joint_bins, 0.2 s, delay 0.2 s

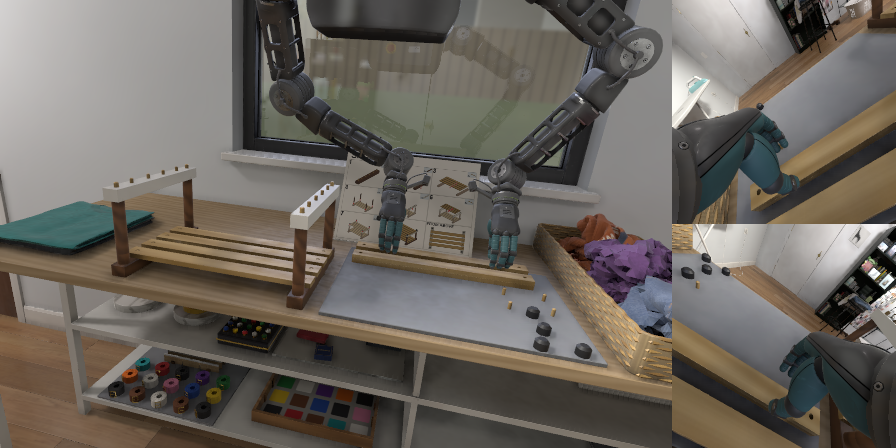R joints -27 3 -77 74 -67 -69 103, 7 93 71, 0 2 -100, 100 -1 0, 45, tips 15 17 125, 21 77 126, 3 77 125, -12 78 122. L joints -27 64 -77 99 -70 -57 137, 8 344 72, 0 1 -100, -100 1 0, 46, tips 15 -17 125, 21 -78 126, 4 -78 125, -13 -78 121. Torso joints 710. Base. Camera 988 116 426, -94 -17 -31, -21 98 8

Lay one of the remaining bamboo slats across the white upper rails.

132 120 128 106 124 132 140 125 128 128 128 128 128 128 128 128 128 128 128 128 135 118 123 112 125 130 136 125 128 128 128 128 128 128 128 128 128 128 128 128 128 128 128 128
